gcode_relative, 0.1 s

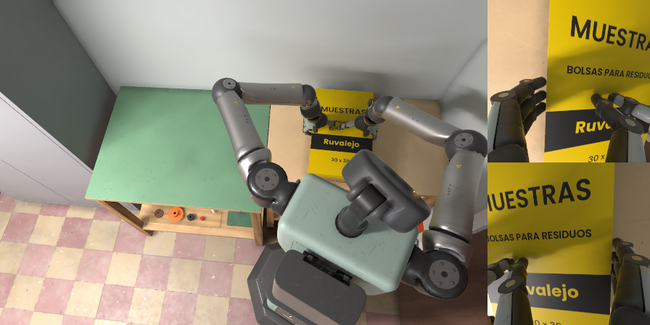R 605 96 906, 18 18 -97, 37 -92 -10, 126, tips 0 -76 145, 23 74 147, 0 74 146, -23 74 147. L 545 240 897, 32 -17 -93, 35 -89 28, 70, tips 0 45 145, 23 -43 147, 0 -43 146, -23 -43 146. Base. Camera -226 70 2150, 34 27 -90, 51 -86 -6

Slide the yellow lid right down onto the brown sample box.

T1 G91 G1 X1.2 Y-0.6 Z-0.2
T1 M100 (middle) 0.0 1.1 0.7
T2 G91 G1 X1.7 Y-0.6 Z-0.4 A0.0 B0.0 C0.0 S67.5
